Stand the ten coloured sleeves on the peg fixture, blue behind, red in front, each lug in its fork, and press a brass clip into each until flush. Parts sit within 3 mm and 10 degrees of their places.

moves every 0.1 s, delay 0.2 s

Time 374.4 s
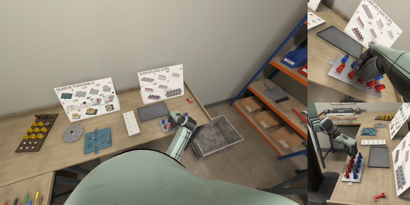C551 R537700359498600505480494598000t520547649i531565650m508563650r487549574e504664257 E483552

hold
Rt500501500i500501500m500501500
Rt499500500
Rt500501500
Rt500500499i500501500m500501500
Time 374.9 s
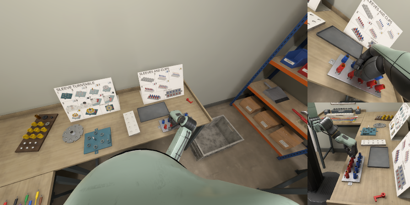C551 R537700360498600505480494598000t520547649i531566650m508563650r487549574e504664257 E483552

hold
Ri500501500
Rt500500501i500501500m500501500
Rt500500501
Ri500501500
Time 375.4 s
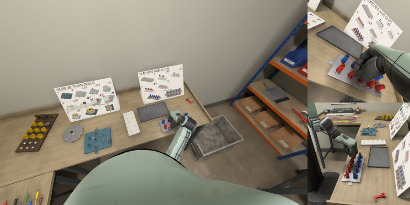C551 R537700360498600505480494598000t520547648i531567650m508565650r487549574e504664257 E483552

Rm500501500
Ri500501500
Rm500501500
Ri500501500m500501500
hold
Ri500501500m500501500
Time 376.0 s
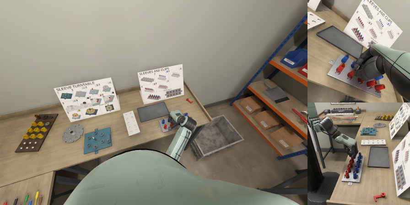C551 R537700360498600505480494598002t520547649i531569650m508567650r487549574e504664257 E483552

hold
Ri500501500m500501500
R500499499
R500497499i500501500m500501500
R500493501
R499491502502500500500i500501500m500501500
R499494505504500501500
R499498507505500501500i500501500m500501500
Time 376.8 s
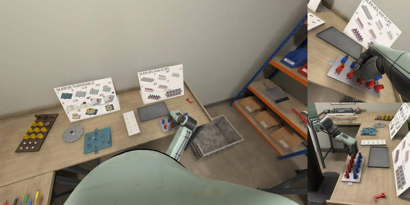C551 R537698360498600506480494598004t520547649i531571650m509569650r487549574e504664257 E483552

R499502506505500500500
R499505503503500500500i500501500m500501500
R499506501i500501500
R500506501501500500500i500501500m500501500
R500505500i500502500
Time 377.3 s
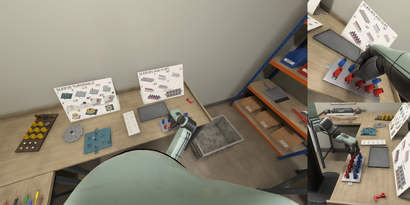C551 R536698363498599513480487597005t520547649i531572649m509570650r487549574e504664256 E483552

R500503500m500501500
Ri500502501
Ri500502501m500501500
hold
Rm500501500
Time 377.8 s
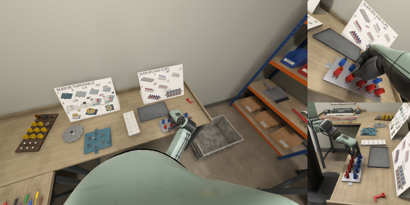C551 R536700363498599514480486597007t520547649i531575650m509571650r487549574e503664256 E483552

Ri500501500
Rm500501500
R500500500t499494500i500495500m500499500r500499505
R500492500t499489500i500498500m500502500
R501483503500498499500t499484499i500502499m500506499
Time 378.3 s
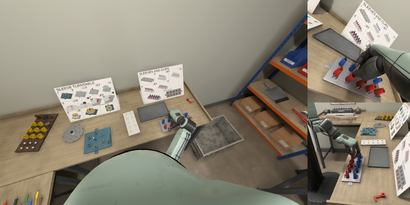C551 R536700363498599514480486597008t520547649i531576650m509572650r487549575e503664256 E483552

R508478517499490497500t500489500i500507500m500508500
R515480530498481494500t500495500
R519484537498476493500i500503500
R520488538498475493500
R520489537499475493500
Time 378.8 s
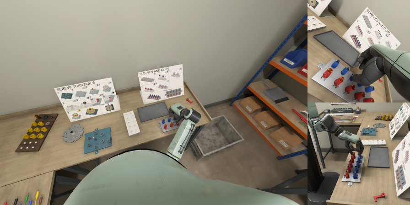C551 R541691372502599512460490591028t519532649i531579650m509579650r487548579e510661267 E483552

R519488535501475492500
R519489534502476492500
R517491530502480494500
R512493522502485496500
R507495512502491497500
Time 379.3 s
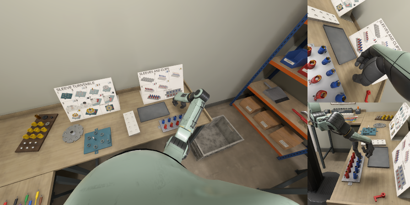C551 R552685391510598514422498563028t519532649i531579650m509580650r487548579e527646294 E483552

hold
hold
hold
hold
Rt500498501i499504501m499498499
